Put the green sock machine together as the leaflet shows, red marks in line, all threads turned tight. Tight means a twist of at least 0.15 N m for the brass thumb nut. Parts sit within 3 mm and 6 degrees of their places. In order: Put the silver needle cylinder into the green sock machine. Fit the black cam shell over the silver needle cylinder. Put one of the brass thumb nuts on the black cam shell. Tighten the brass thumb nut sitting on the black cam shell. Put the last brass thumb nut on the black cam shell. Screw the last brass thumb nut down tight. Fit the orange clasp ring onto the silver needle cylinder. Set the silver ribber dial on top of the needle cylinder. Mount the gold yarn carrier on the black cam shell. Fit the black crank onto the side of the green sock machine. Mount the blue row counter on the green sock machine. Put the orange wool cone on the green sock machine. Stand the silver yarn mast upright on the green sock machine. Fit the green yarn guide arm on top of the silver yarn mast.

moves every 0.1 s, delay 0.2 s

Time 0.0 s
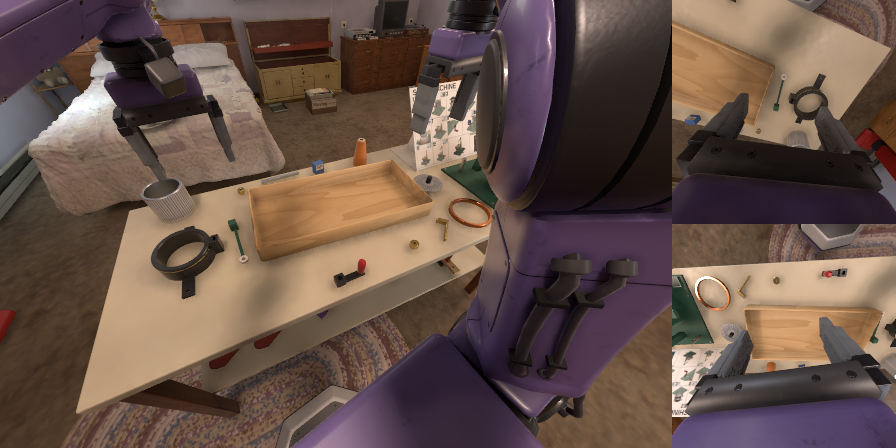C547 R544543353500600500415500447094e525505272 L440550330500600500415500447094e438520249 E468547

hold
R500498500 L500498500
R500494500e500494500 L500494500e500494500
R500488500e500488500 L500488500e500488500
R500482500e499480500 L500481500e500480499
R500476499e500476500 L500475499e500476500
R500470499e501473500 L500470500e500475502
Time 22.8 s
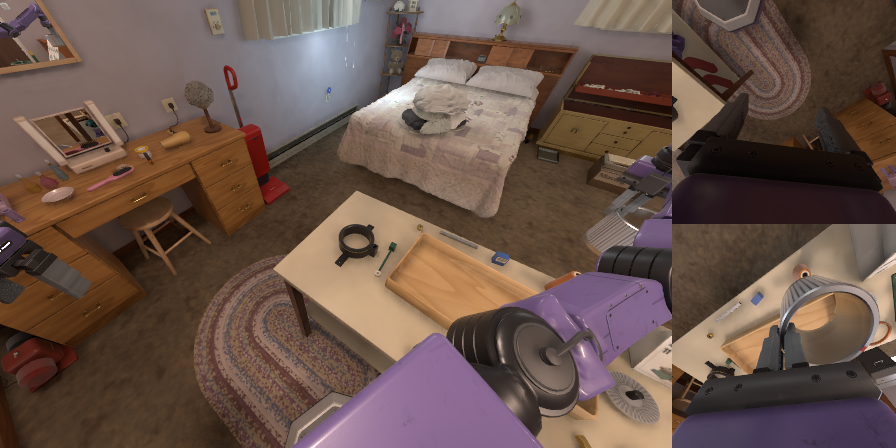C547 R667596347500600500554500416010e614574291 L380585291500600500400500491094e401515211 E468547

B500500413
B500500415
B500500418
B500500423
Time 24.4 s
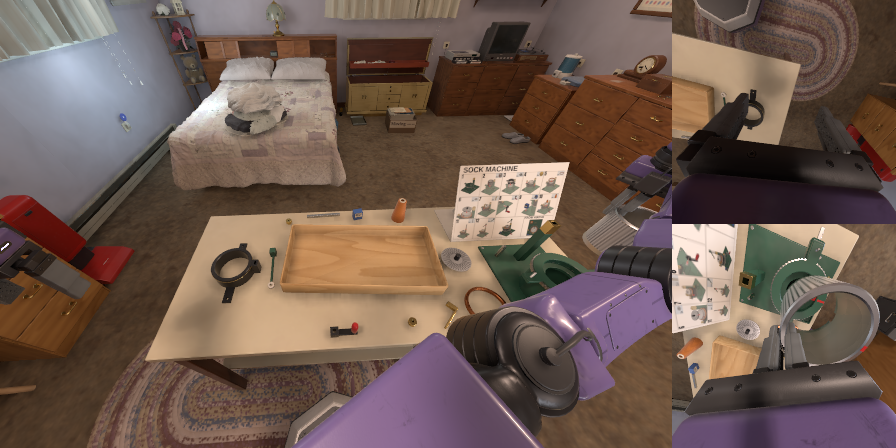C547 R667596348500600500554500416010e614574291 L379585291500600500400500491094e401514211 E468547

hold
hold
R498506499
R498518500e503505488
R498538500e505513482
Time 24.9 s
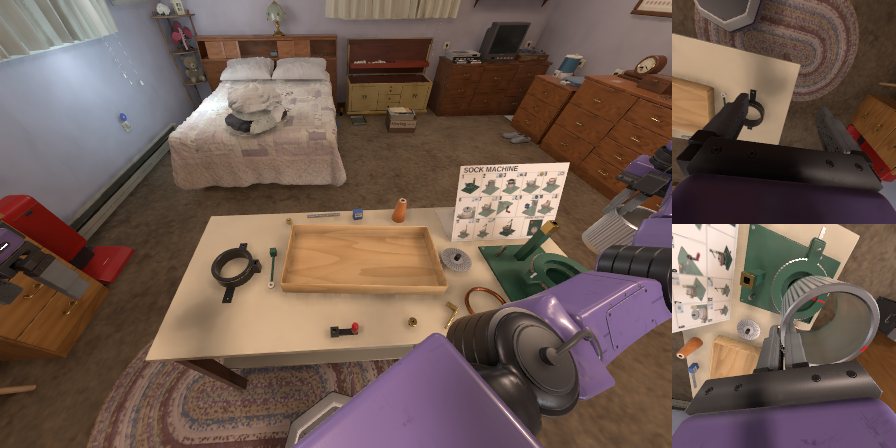C547 R667596348500600500554500416010e614574292 L379585290500600500400500491094e401514211 E468547

R499553500e506520479 Le501502500
R499559499
R498555499
R498541499
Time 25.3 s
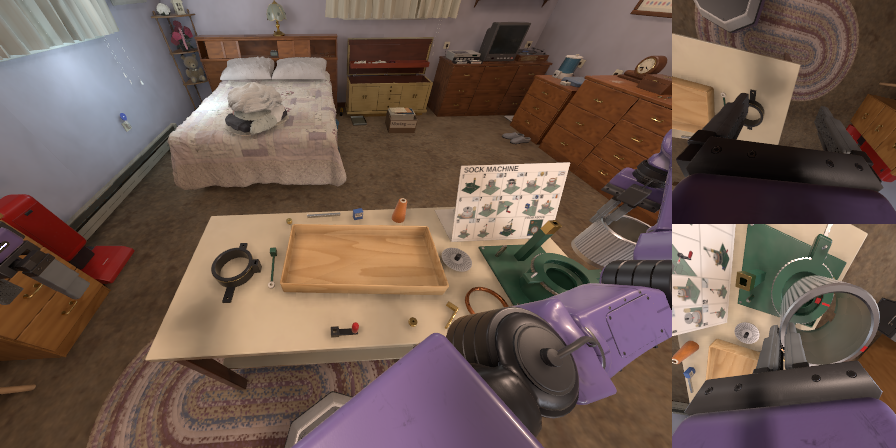C547 R667606349500600500555500416010e616577286 L379585290500600500400500491094e401514211 E468547

R498526499499500499500
R498511499
hold
hold
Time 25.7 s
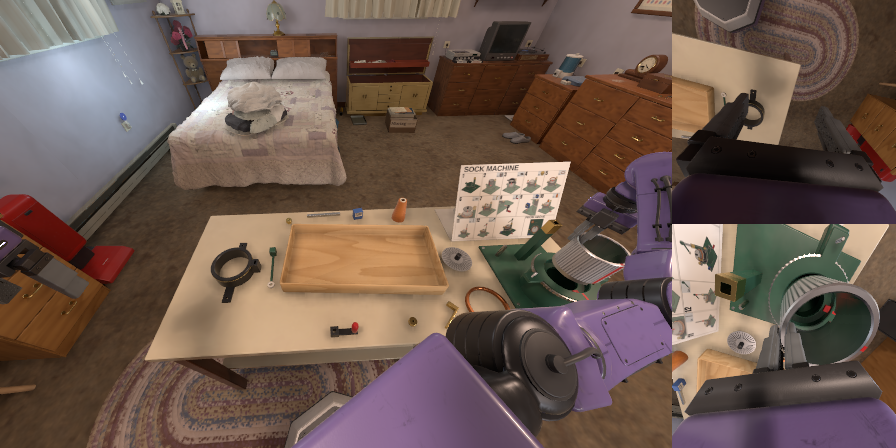C547 R666623349500600500555500416010e616583282 L379584290500600500400500491094e401514210 E468547

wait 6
R499496498
hold
hold
R499496498
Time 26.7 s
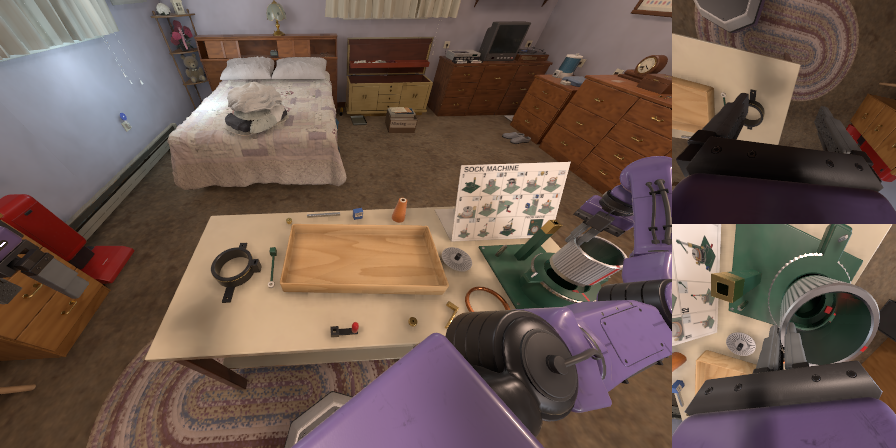C547 R666625349500600500555500416010e617583282 L379584290500600500400500491094e401514211 E468547

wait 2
R499500499
R500505499498499499500
R500511498498498499500
R500515498498498499500
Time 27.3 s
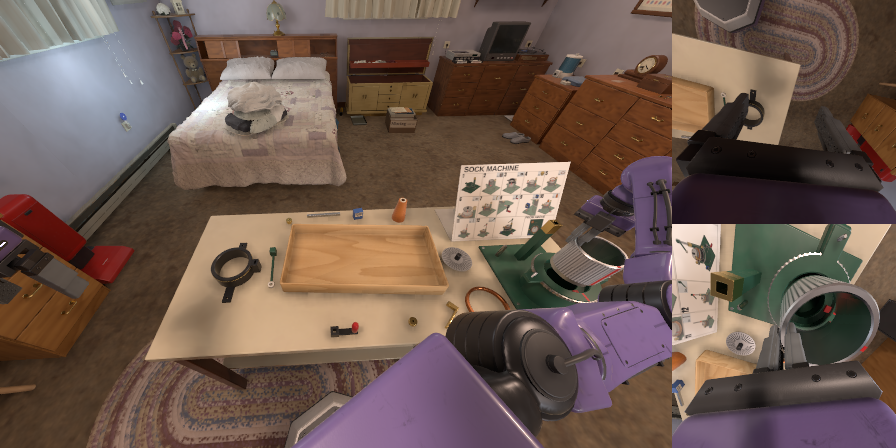C547 R666625348500600500555500416010e617584281 L379584290500600500400500491094e401514211 E468547

R499515498
R499512498
R499507498
R499503498
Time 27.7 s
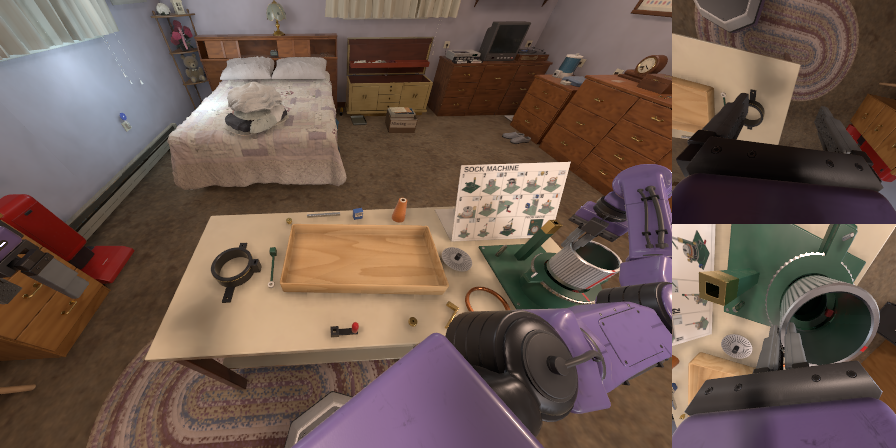C547 R666630348500600499556499417010e617585281 L379584290500600500400500491094e401514211 E468547

hold
hold
hold
R500498499
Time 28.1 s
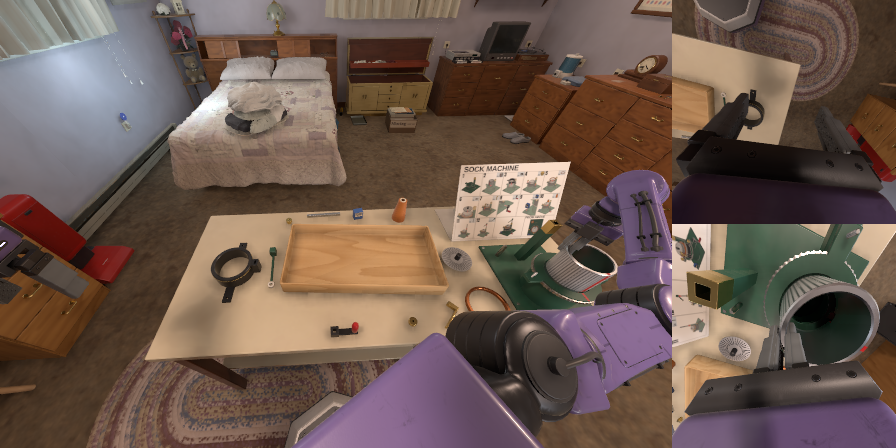C547 R666633348500600499556499417010e617586281 L379584290500600500400500491094e401514211 E468547

R500500499
R499504499
R499506499
R499506499e498505502
R500503499
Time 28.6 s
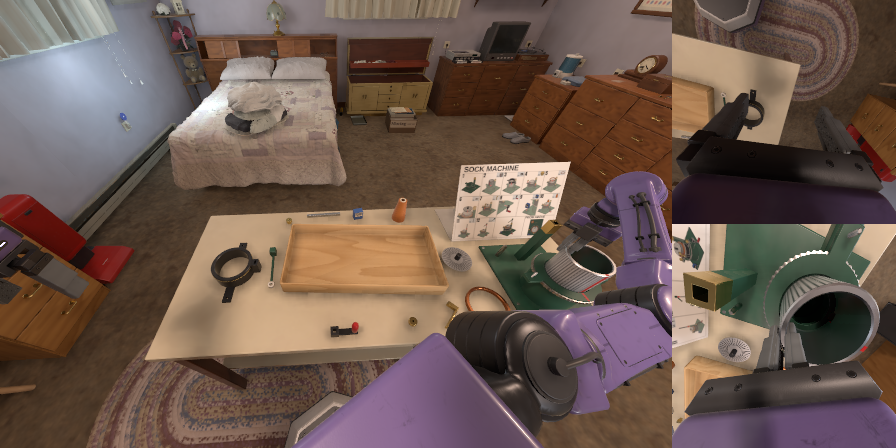C547 R666634348500600499556499417010e617586281 L379584290500600500400500491094e401514211 E468547

R499500499
hold
hold
hold
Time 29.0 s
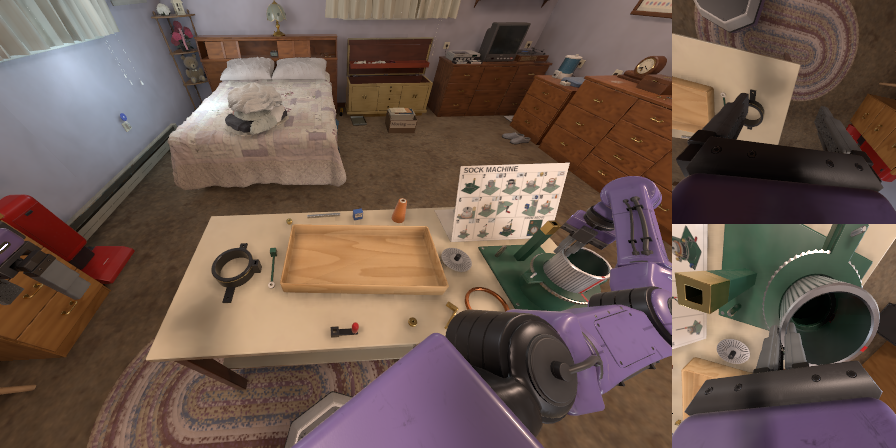C547 R666637348500600499556499417010e616588281 L379585290500600500400500491094e401514211 E468547

R500500500500499500514
hold
hold
R500499500
hold
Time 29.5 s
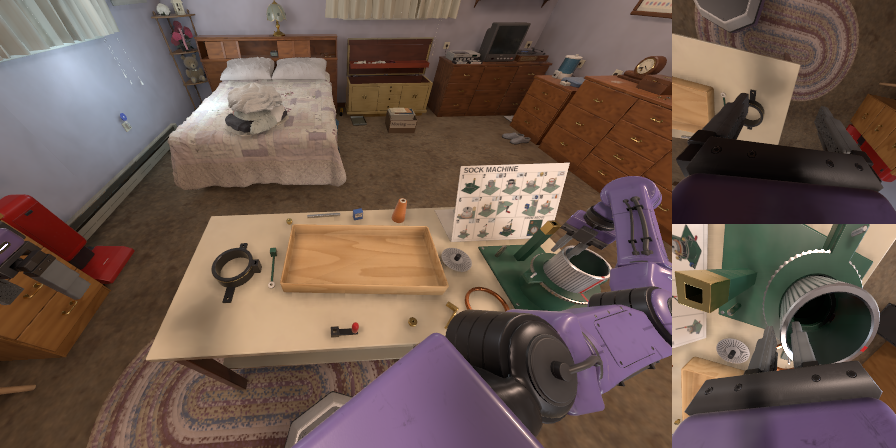C547 R666637348500600499557499418024e616588281 L380585290500600500400500491094e402514211 E468547

hold
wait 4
R501501500
hold
hold
